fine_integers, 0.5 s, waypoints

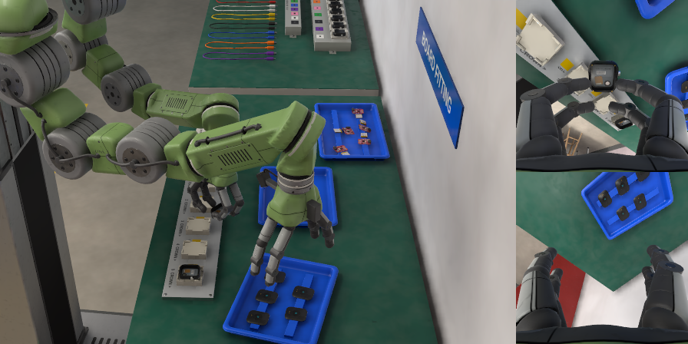R 596 -383 1052, 0 0 -100, 65 76 0, 126, tips 18 -74 147, 18 74 147, -18 74 147, -18 -74 147. L 390 -41 870, -7 -11 -99, 83 -57 0, 32, tips 18 25 131, 18 -23 131, -18 -18 129, -18 18 130. Base. Camera 653 -1370 1883, -10 83 -55, 99 12 0
59569,-38301,105228,10890,29445,-24,12610,1842,-7385,14667,1842,7367,14672,-1842,7367,14672,-1842,-7367,14672,38978,-4122,87010,27215,14345,-1735,3217,1843,2504,13105,1842,-2312,13138,-1842,-1784,12936,-1842,1764,12951,0,0,0

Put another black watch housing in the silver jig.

59589,-38285,105202,10894,29449,-15,12610,1842,-7381,14668,1842,7362,14675,-1842,7362,14674,-1842,-7362,14674,32154,-10240,87452,30942,4001,-2096,1716,1843,1991,12899,1842,-1521,12837,-1842,-1556,12866,-1842,1540,12883,15,19,1
